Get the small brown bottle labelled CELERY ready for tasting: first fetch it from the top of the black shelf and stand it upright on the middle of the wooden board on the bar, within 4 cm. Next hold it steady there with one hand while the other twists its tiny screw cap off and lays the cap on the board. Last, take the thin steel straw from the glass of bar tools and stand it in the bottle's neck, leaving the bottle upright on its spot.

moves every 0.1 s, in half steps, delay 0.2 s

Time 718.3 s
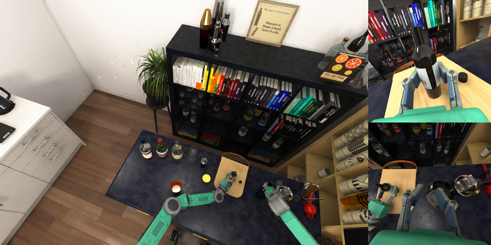C558 R641783311525575561583515446029e661744202 L599827343568509573574500432029e485792280

R596496459511514503500
R598496458510514501500
R596496459508514502500
R599496460508516502500
R599496460510516501500
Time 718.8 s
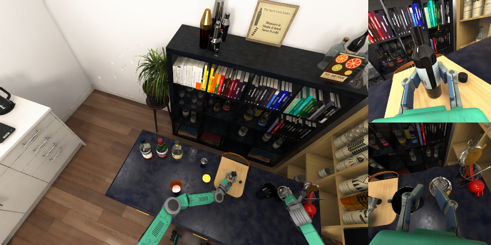C558 R668784301532571563574523437029e668748185 L599827343567509573574500432029e485792280

R598496458510516501500
R598496458510514501500
R596496459511514503500
R595498462509516504500e504520477
R593500465508514502500e502516487
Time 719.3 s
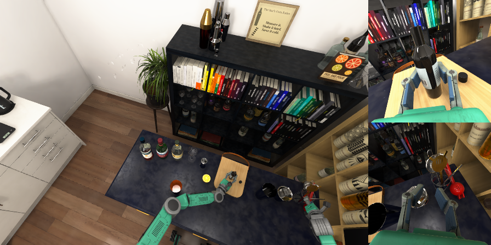C558 R696784290538566564564531430029e671752171 L599827343567509573574500432029e485792280

R575510479507510501500
R557520496504508500500
R536528512
R520528521502502499500
R510522518
